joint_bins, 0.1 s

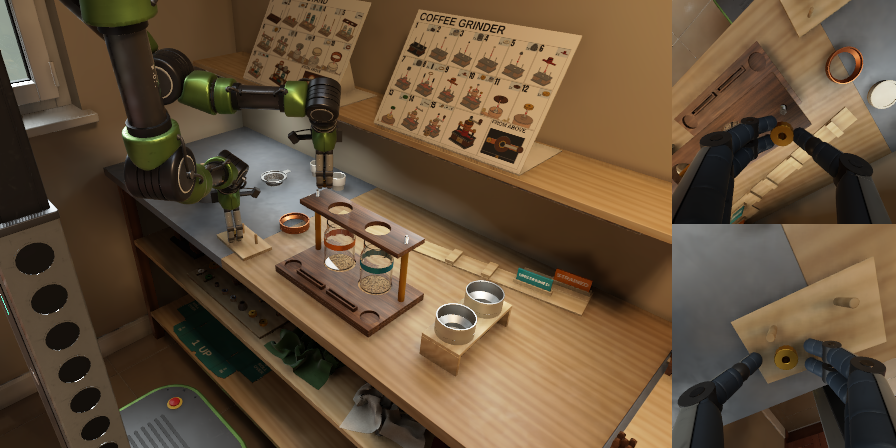R joints -37 -1 73 30 -40 132, 386 54 847, 0 1 -100, -39 -92 -1, 45, tips 0 -33 145, 12 30 147, -12 30 147. L joints -49 37 53 -40 -94 -85, 525 -179 1046, 0 0 -100, 68 73 0, 17, tips 0 17 145, 12 -16 147, -12 -17 146. Torso joints 844. Base. Camera -247 -1043 1623, 58 62 -52, 73 -68 0

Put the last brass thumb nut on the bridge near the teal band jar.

128 128 128 128 128 128 74 128 130 128 128 126 128 128 126 128 128 128 129 128 128 128 3 128 128 128 128 128 128 128 128 128 128 128 128 128
